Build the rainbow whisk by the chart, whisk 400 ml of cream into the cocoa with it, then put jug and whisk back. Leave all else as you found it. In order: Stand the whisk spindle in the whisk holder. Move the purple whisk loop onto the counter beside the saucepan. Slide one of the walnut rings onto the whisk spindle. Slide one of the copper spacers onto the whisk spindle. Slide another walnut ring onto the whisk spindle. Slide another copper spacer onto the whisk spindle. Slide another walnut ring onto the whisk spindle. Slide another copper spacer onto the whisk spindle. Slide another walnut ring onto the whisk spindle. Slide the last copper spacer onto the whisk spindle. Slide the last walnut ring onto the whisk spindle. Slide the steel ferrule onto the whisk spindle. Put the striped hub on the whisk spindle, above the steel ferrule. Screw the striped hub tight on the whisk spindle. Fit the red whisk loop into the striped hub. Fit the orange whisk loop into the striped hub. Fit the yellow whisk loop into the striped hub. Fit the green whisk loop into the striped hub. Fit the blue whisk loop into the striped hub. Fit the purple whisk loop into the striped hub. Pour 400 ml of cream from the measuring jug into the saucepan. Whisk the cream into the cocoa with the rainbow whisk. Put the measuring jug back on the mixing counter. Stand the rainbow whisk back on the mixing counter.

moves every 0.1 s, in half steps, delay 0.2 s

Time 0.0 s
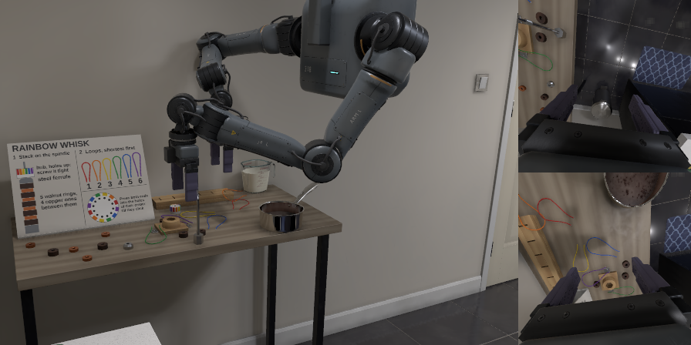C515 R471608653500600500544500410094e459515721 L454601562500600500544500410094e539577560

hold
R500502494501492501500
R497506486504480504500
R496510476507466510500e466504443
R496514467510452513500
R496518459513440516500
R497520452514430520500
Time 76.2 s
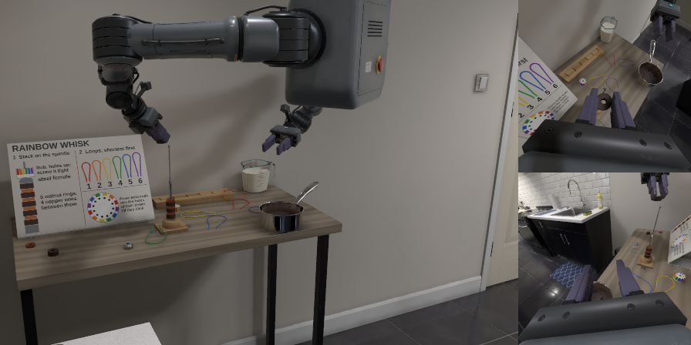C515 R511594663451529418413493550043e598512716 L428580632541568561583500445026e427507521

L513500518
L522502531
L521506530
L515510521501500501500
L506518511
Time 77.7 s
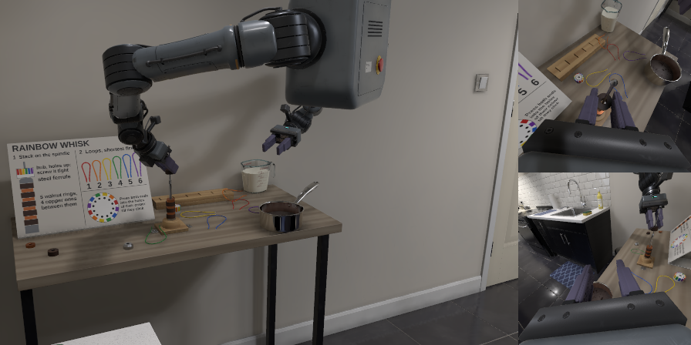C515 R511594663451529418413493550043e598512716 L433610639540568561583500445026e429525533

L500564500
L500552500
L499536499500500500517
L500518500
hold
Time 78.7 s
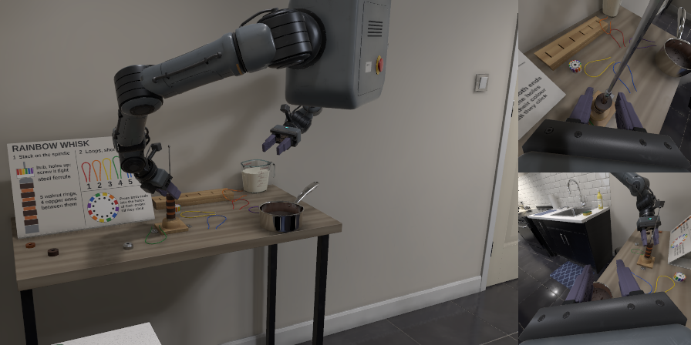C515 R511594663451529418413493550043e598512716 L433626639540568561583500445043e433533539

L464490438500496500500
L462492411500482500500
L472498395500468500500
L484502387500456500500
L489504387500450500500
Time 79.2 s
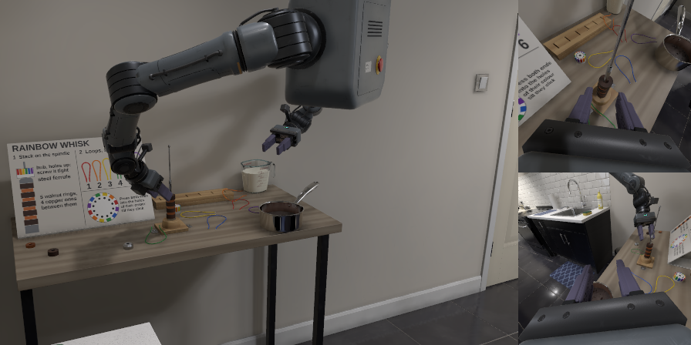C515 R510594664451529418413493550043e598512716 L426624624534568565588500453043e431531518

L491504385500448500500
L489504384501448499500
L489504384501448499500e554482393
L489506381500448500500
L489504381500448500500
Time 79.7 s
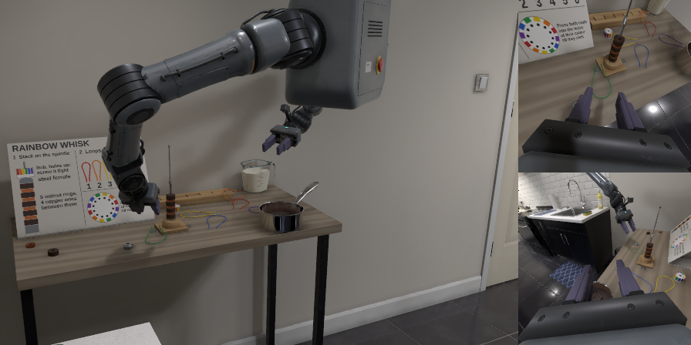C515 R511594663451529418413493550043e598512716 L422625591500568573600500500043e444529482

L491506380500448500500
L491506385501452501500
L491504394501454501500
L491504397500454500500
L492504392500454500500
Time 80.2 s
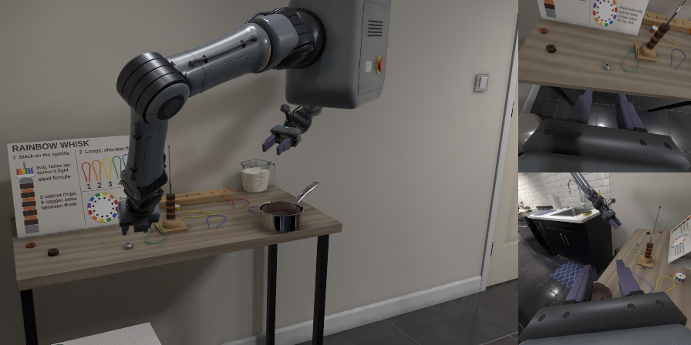C515 R511594663451529418413493550043e598512716 L419627558466568565588500547043e459522463

L492504384500452500500
L494506377500450500500
L494506374500448500500
L494504374499446501500
L494504374499448501500
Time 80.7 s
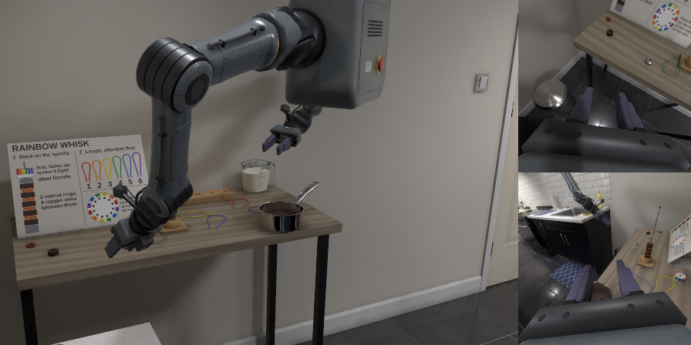C515 R511594663451529418413493550043e598512716 L417628526441568542558500581043e468516455

L495506373500448500500
L496506371501446501500
L496504374499448501500
L499504385499452501500
L499504400500458500500
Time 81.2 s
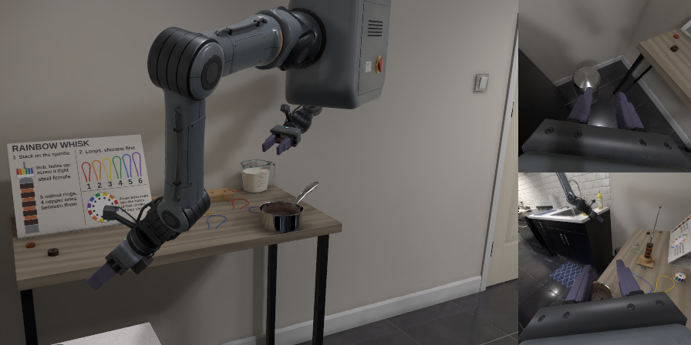C515 R511594663451529418413493550043e598512716 L416629491427568508511500599043e472512452

L500502426500470500500
L499500450500480500500
L500502477499490499500
hold
L500500500
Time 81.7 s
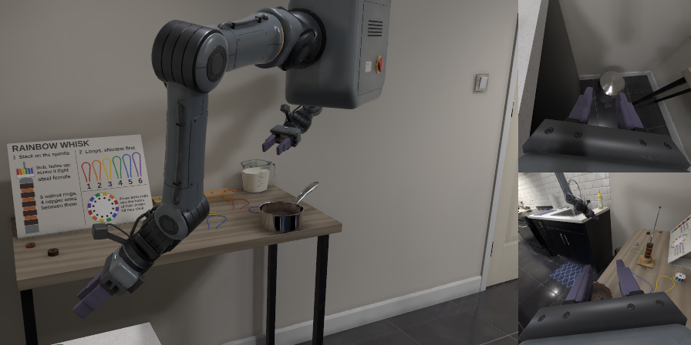C515 R511594663451529418413493550043e598512716 L415629469428568486481499598043e473510452

L500500500500500500500
hold
B500500494
B500500484
B500500473
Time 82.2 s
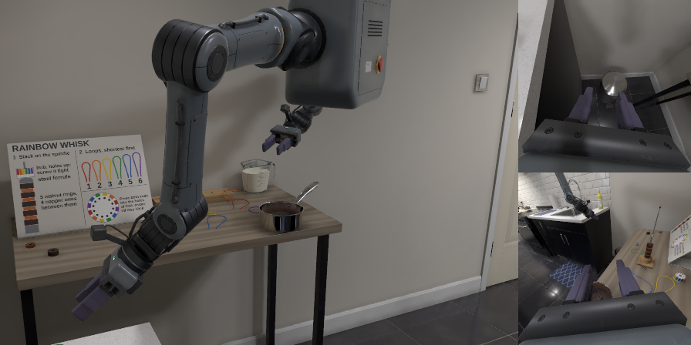C515 R511594664450529418414493550043e599512715 L415630470428568486481500598043e472510452

B500500463
B500500453
B500500444
B500500437
B500500431
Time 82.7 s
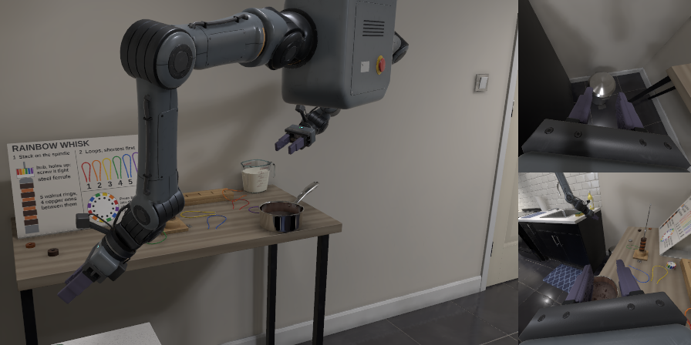C515 R525594668438529427423493563043e620512706 L400630492427568497496500600043e454510465

B500500427
B500500424
B500500423
B500500425
B501500427
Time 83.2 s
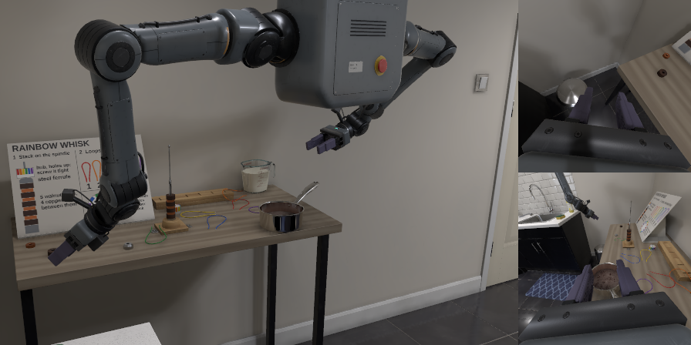C515 R552594671420529447444493582043e653512680 L382630537429568518525500597043e426510497

B501500431
B500500437
B500500444
B500500452
B500500462
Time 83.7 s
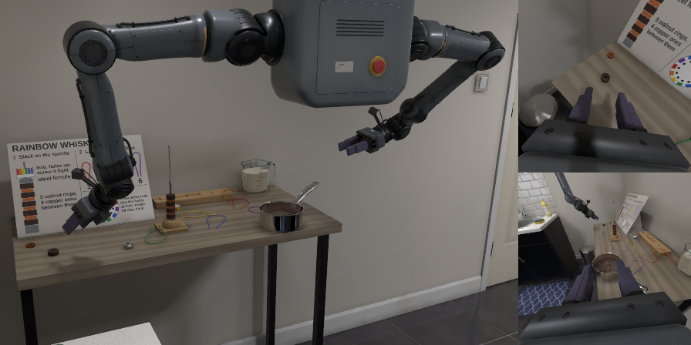C515 R575594667409529470466493594043e676512651 L377630581436568535548500587043e409510531

B500500473
B500500483
hold
hold
L494502500 B500500500
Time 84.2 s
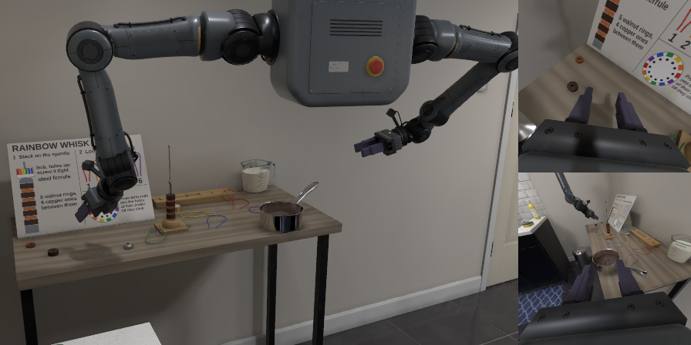C515 R583594665407529478475493597043e682512638 L378630597440568541556500583043e405510544

L470508501
L441516503
L417522504
L404526505
L400526507500498500500
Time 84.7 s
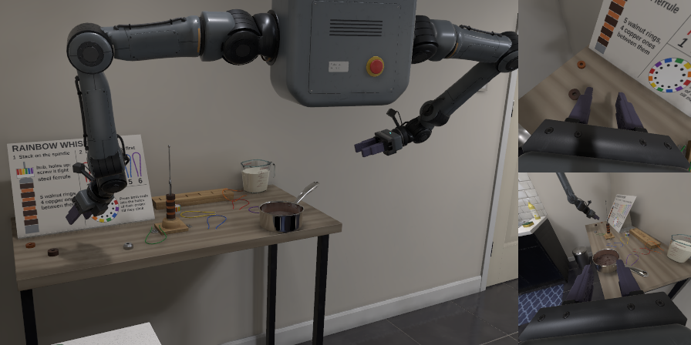C515 R583594665407529478475493597043e682512638 L366633598439568541557500582043e405512545

L400526504
L405526504
L415524502
L435516503
L459510501
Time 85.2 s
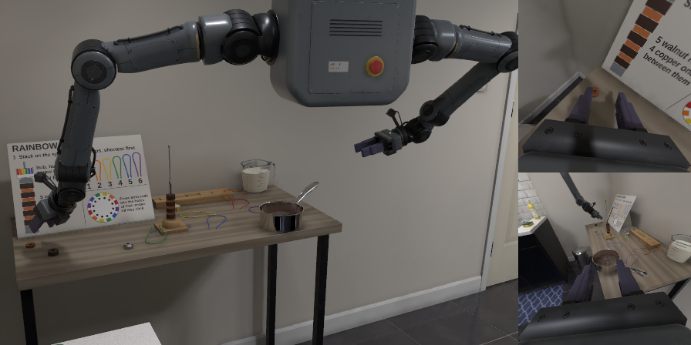C515 R583594665407529478475493597043e682512638 L339640599439568541556500583043e405523553

L480506500
hold
hold
hold
L500526500499498499497
L500548500
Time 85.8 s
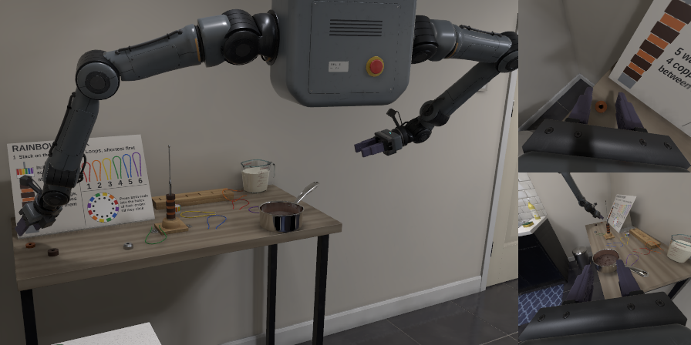C515 R583594665407529478475493597043e682512638 L333642600439568541556500583043e406526555

L503548500
L501534499500500500460
L499518499500500500460
hold
hold
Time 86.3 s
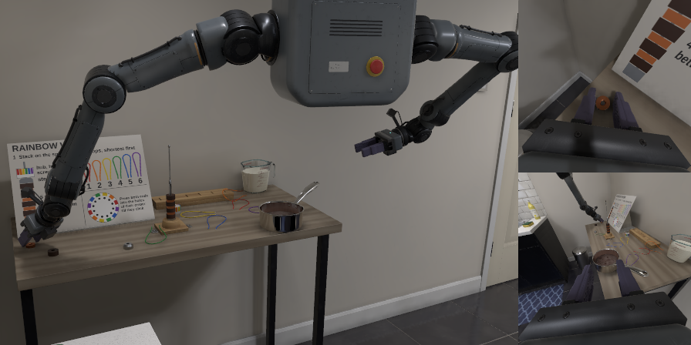C515 R583594665407529478475493597043e682512638 L333651600439569540555500583025e408536560

L503498500
L506470503500502500500
L513436507500508500500
L537420517500524500500
L568424531500542500500
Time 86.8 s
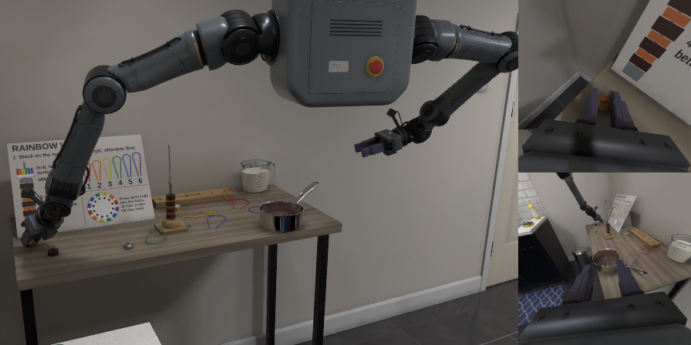C515 R584594665407529478475493597043e682512638 L335647600440569541556500583025e406529556

L589430539501552499500
L596432543501554499500
L596432543501556499500
L597434541501558499500
L596434540503556500500
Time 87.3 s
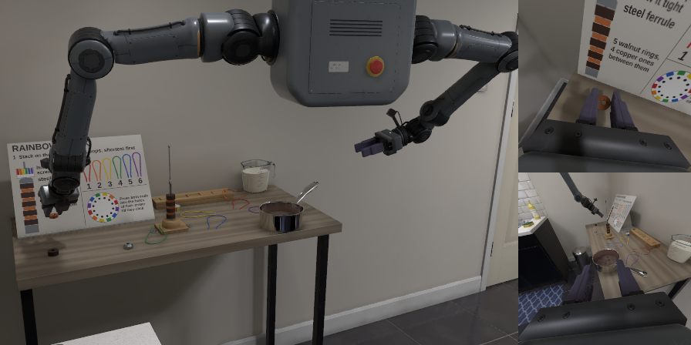C515 R583594665407529478475493597043e682512638 L355627609461569561585500553025e405509544

L593438537503554500500e513456465
L586444533501550499500
L579446529501544499500
L585444529499548499500
L593438534500554500500
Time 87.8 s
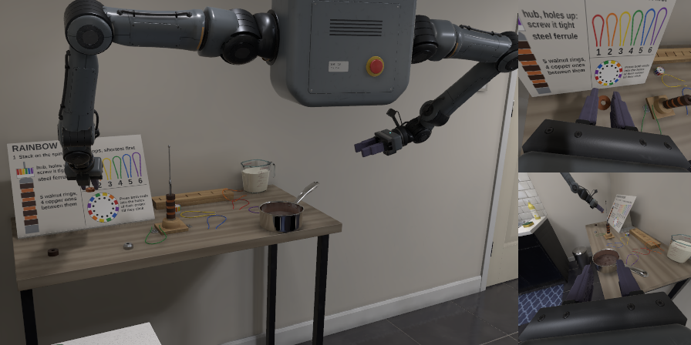C515 R583594665407529478475493597043e682512638 L380611619495568573600500507025e408497536

L597434533501556499500
L599434532500556497500
L599432532499556499500
L597434530500556500500
L588442526500552500500
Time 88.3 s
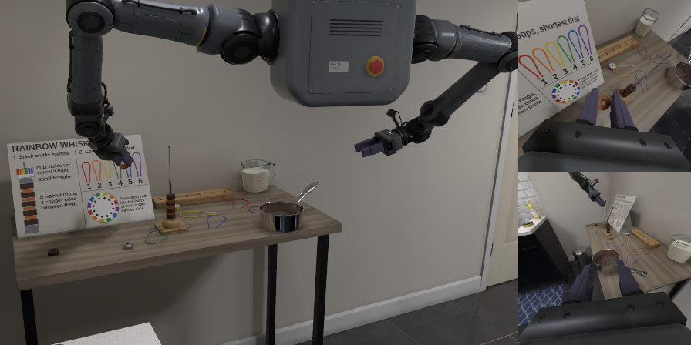C515 R583594665407529478475493597043e682512638 L406594627531568566591499458025e410488534

L573450520501542499500
L552462516501530499500e496510507
L532476510499520499500
L517488506499512499500
L506498500500504500500
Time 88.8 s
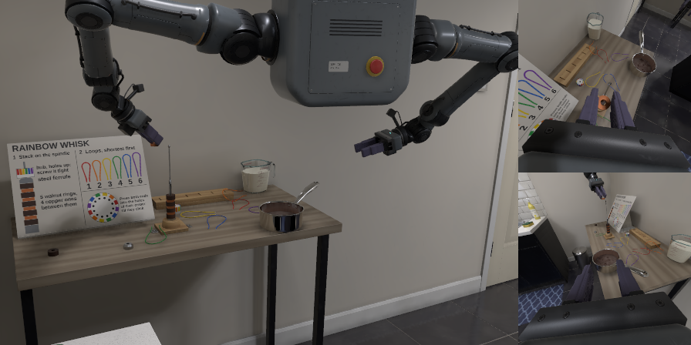C515 R583594665407529478475493597043e682512638 L425580633553568550569500427025e409488536

hold
L500500500
L503500503
L517500514
L532502527
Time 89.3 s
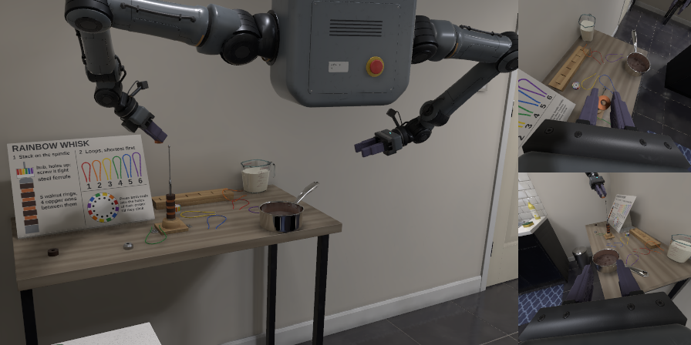C515 R583594665407529478475493597043e682512638 L427579633555568548566499425025e409489537

L532508527
L523512517501500501500
L510520507
L503530503
L500546500
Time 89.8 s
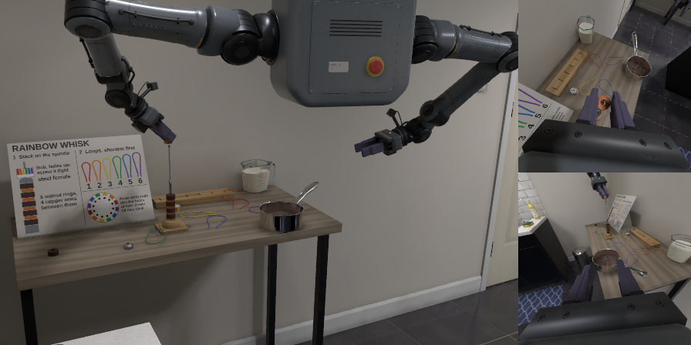C515 R583594665407529478475493597043e682512638 L433582638555568548566500425025e407493540

L500562500
L500584500
L500598500
L501590499
L500574500
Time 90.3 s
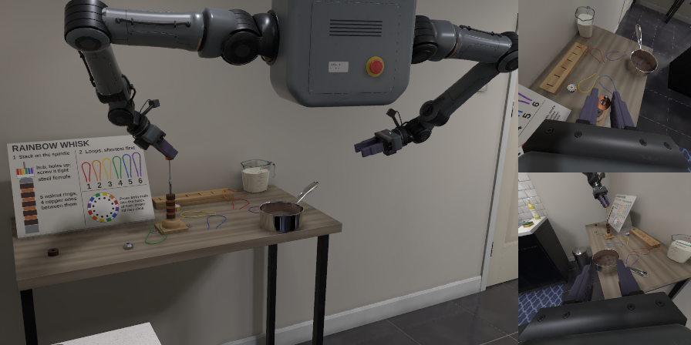C515 R583594665407529478475493597043e682512638 L434599638555568548566500425025e404504546

L499566499
L499560499
L500550500
L500540500499500501515
L500522500
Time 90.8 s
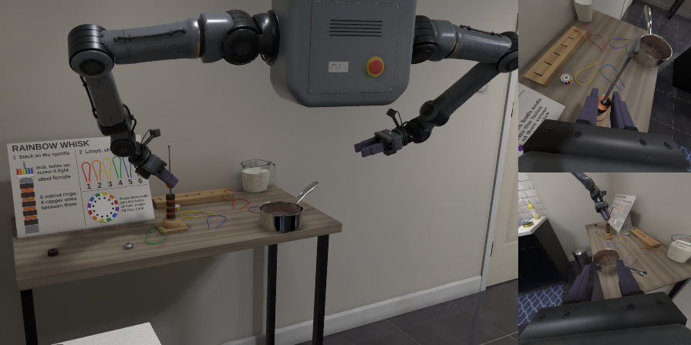C515 R583594665407529478475493597043e682512638 L434619638555568548566500425025e404516552

hold
L499502499
hold
hold
L494498497
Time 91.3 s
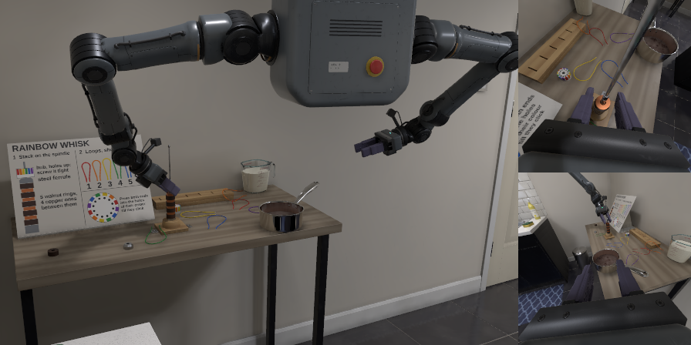C515 R583594665407529478475493597043e682512638 L434623638555568548566500425040e404518553

L472494477
L445492453500496500500
L423500439500484500500
L410514435500472500500
L403524436501462499500
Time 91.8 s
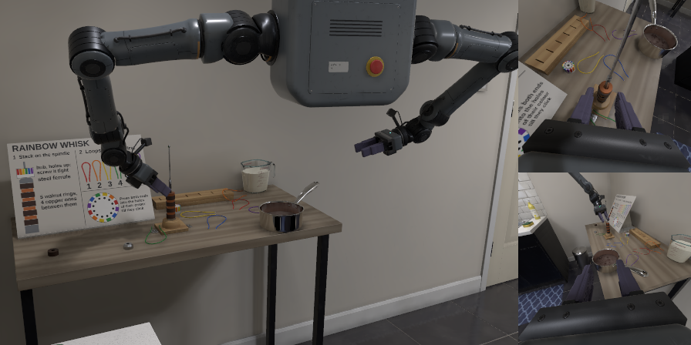C515 R583594665407529478475493597043e682512638 L422622630552569551570500429040e404512549

L400530439501458499500
L400532439500456500500
L400532439500454500507
L401532437500454500500
L400532436500454500500
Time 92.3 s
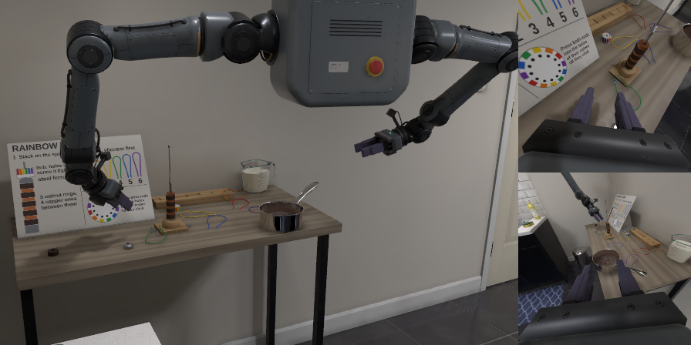C515 R583594665407529478475493597043e682512638 L395630612529568567592500461040e405512546

L397532436501454501500
L400534436501454501500
L406532439500456500500
L413530443500458500500
L432522457500468503500
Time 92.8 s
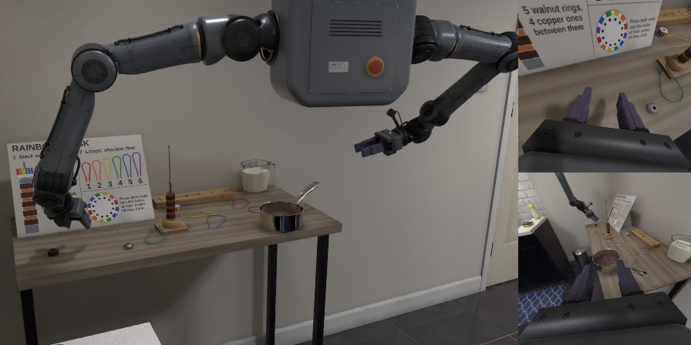C515 R583594665407529478475493597043e682512638 L367638595499568573600499502047e407525545

L455516471500478503500
L476510487500488500500
hold
hold
L500500500
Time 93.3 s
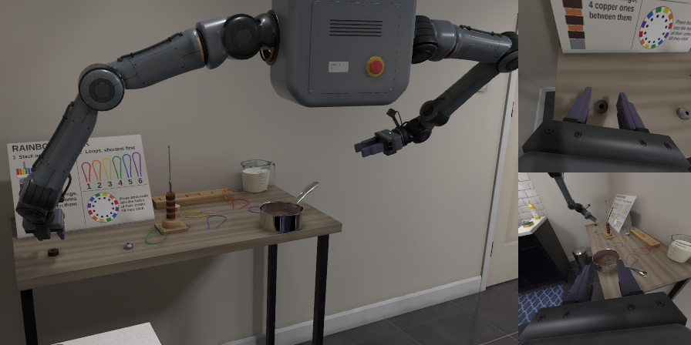C515 R583594665407529478475493597043e682512638 L356642588486568572598500519047e410532544

L500504500500500500496
L500526500
L501548499500498503500e524566513
L504548499e527568513
L500536503500500500460e528556509
L496518499500500500460e518534504
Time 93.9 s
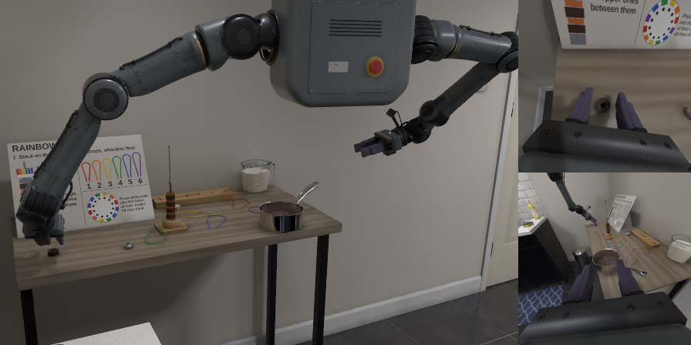C515 R583594665407529478475493597043e682512638 L357649587485568572598500520043e414543546

L499506499500500500472
hold
L503496500
L506466506499502501500
L508430514500508500500
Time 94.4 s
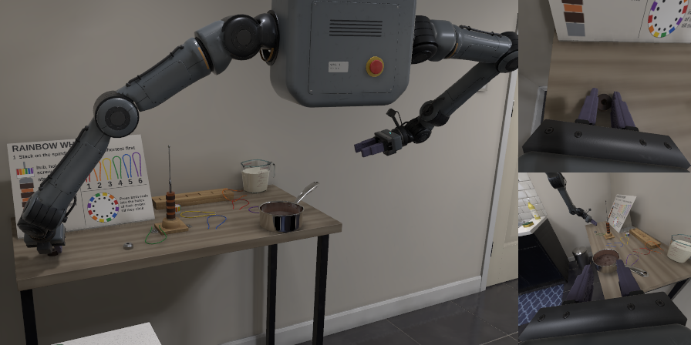C515 R583594665407529478475493597043e682512638 L356652588486568572598500519026e416547547

L525414537500520500500
L551416565500534500500
L566420581499544499500
L570422582500548497500
L572422578500548497500
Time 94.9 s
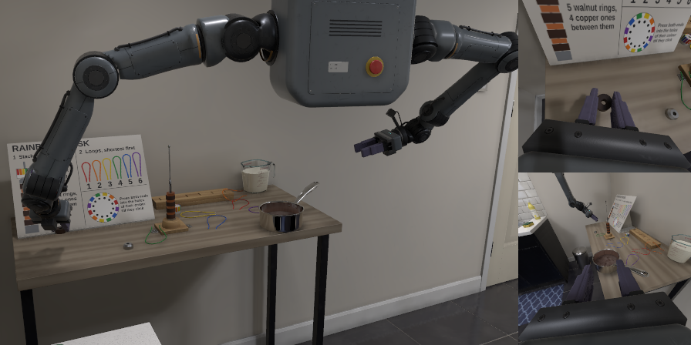C515 R583594665407529478475493597043e682512638 L365633598498568573600501501026e406517546

L575422575499548499500
L580420570500548500500
L586420564501548499500
L592422556500548497500
L596422549499548499500
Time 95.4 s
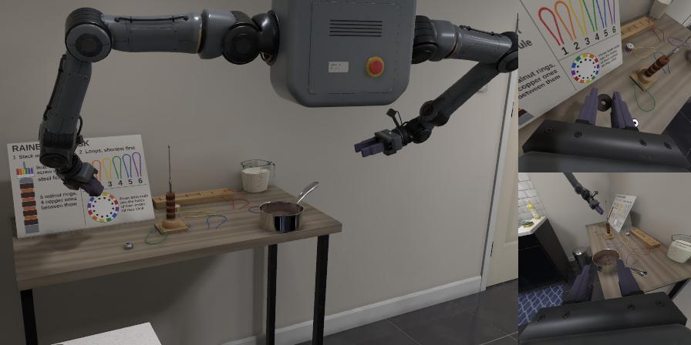C515 R583594665407529478475493597043e682512638 L385612618530569566591501458026e405500543

L597422541500548500500
L600422536500548500500
L600424530499546499500
L593430526499544499500
L573444520499536499500
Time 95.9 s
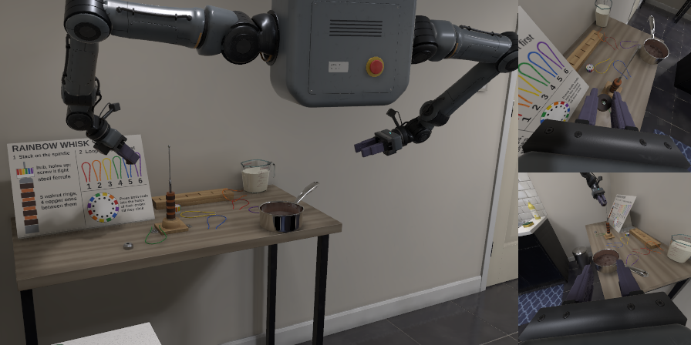C515 R583594665407529478475493597043e682512638 L412591630555569547564501424026e406492544

L552460513499524499500
L528478506501514499500
hold
hold
hold
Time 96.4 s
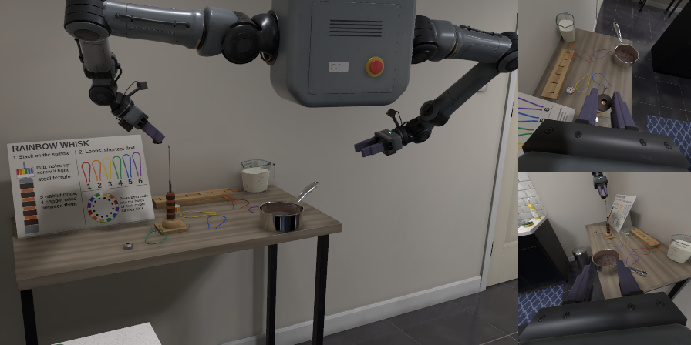C515 R583594665407529478475493597043e682512638 L426580634565568533544500410026e405494546

L523500511
L540500520
L540504520499500499500
L531508514
L516518507
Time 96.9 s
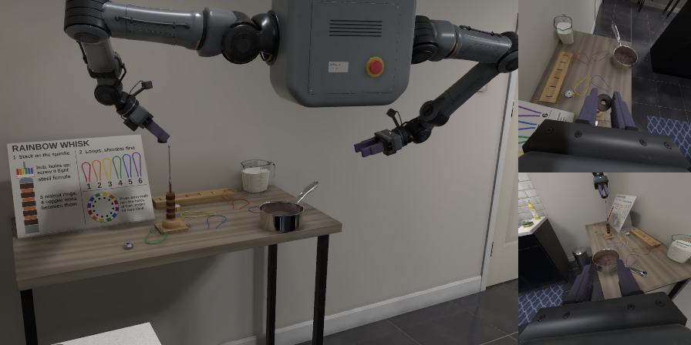C515 R583594665407529478475493597043e682512638 L432580637565568532544500410026e405496547

L504528501
L500540500
L500552500
L500576500
L500594500
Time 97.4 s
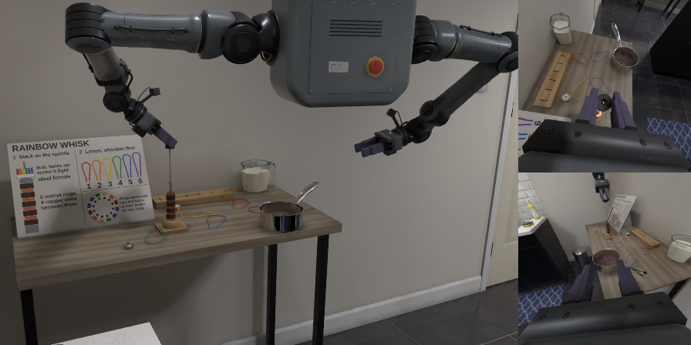C515 R583594665407529478475493597043e682512638 L435588638566568532544500410026e404504549

L501592499
L500580500
L499568499
L500558500
L500548500
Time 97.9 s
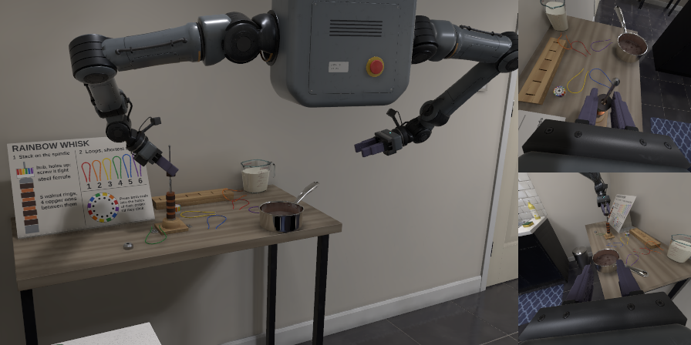C515 R583594665407529478475493597043e682512638 L435611638566568532544499410026e405522554

L500538500499500501517
L500520500
hold
hold
hold
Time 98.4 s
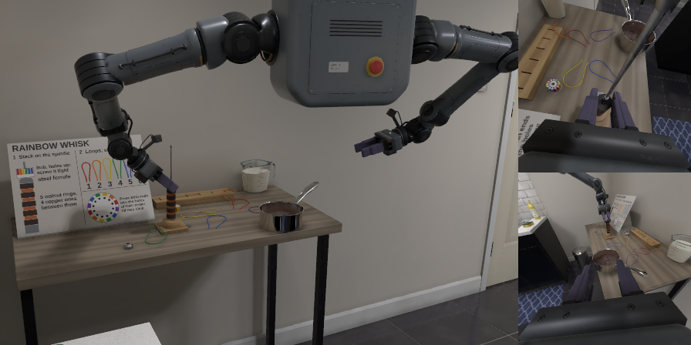C515 R583594665407529478475493597043e682512638 L435621638566568532544499410026e406528556

hold
L494500497
L470496484
L444494469500496500500
L435506452500482500500
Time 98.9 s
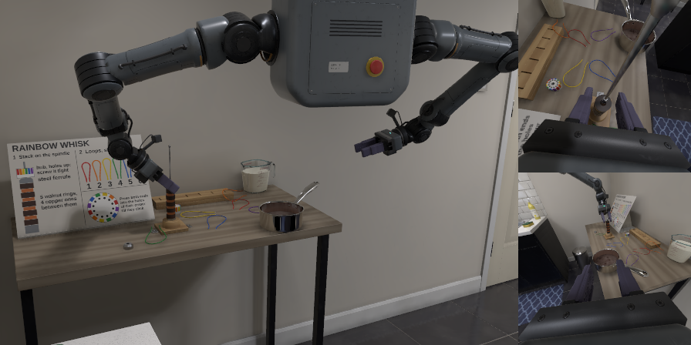C515 R583594665407529478475493597043e682512638 L434621637566568532544499410043e406527555

L441526437500468500500
L454542430501458501500
L462548431501452501504
L466550429501448499500
L462552425501446499500
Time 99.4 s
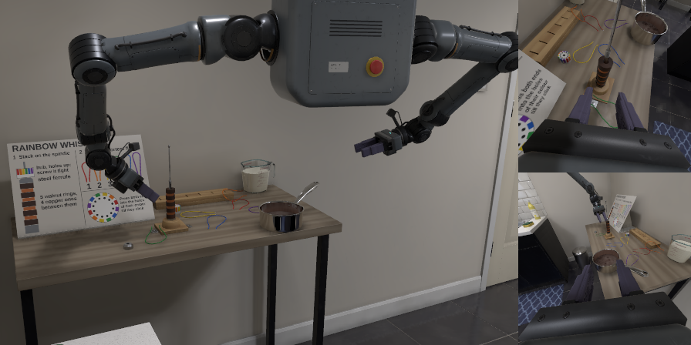C515 R583594665407529478475493597043e682512638 L418627622555569547566499425043e405514547

L465548428501448501500
L471542439501456501500
L478534455501466501500
L485524470500478500500
L492512483500488500500
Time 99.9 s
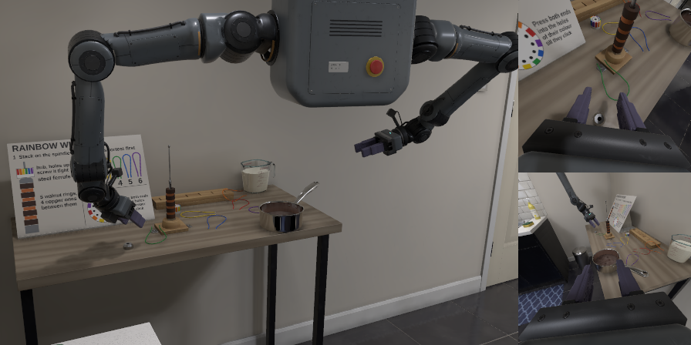C515 R583594665407529478475493597043e682512638 L409640604529569567592500460047e406517543

hold
hold
hold
hold
L500526500500500500496
L500550500
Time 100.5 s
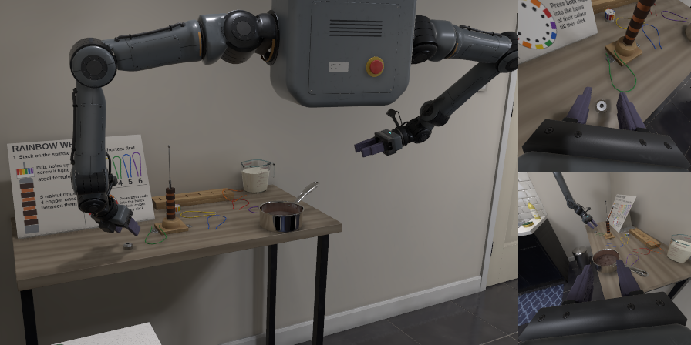C515 R583594665407529478475493597043e682512638 L407642600524569569595500468047e407519542

L501548501501498499500
L500534503
L499518501
L500506500500500500460
L499500499499500501460
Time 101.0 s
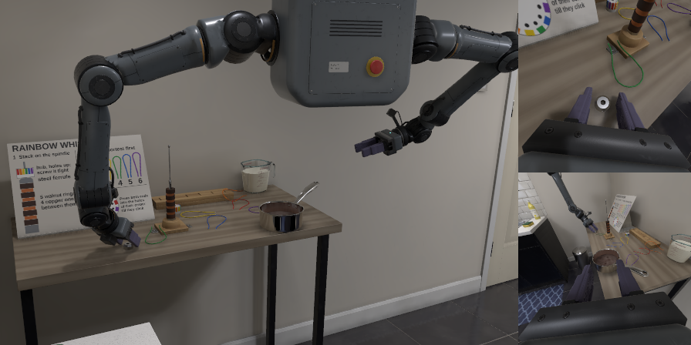C515 R583594665407529478475493597043e682512638 L407652601524568569595499468043e411530540

L499500499499500501471
hold
L501494501
L499462510501502499500
L491432523501506499500
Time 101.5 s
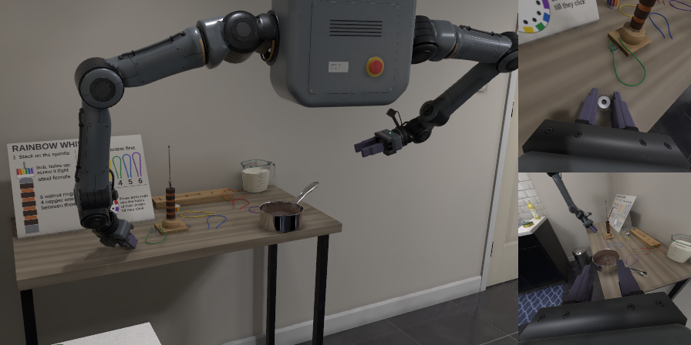C515 R583594665407529478475493597043e682512638 L407652601523568569595500468026e410529540

L480428556501514499500
L478438589500522497500
L485438602501528496500
L494432599501530496500
L504422589500534497500
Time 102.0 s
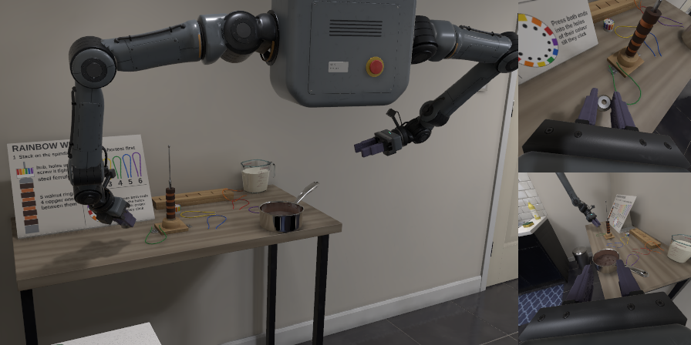C515 R583594665407529478475493597043e682512638 L404636615533567566590499457026e406517546

L517410579501536499500
L528400562501536499500
L537396543500536500500
L545392523500536503500
L552392507500534503500
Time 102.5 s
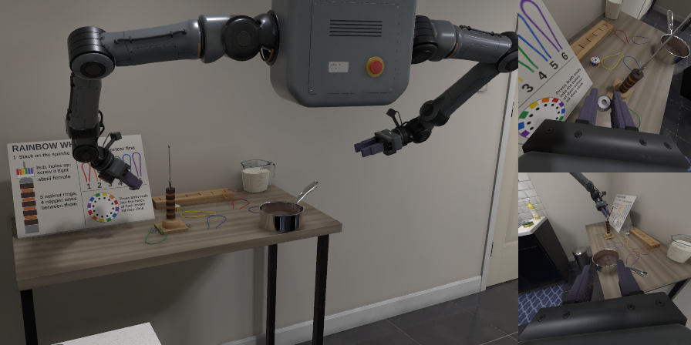C515 R583594665407529478475493597043e682512638 L408611637553566553571498430026e404511550

L561398490499532501500
L565410478499528501500
L555432476499520501500
L538456482500514500500
L520478492
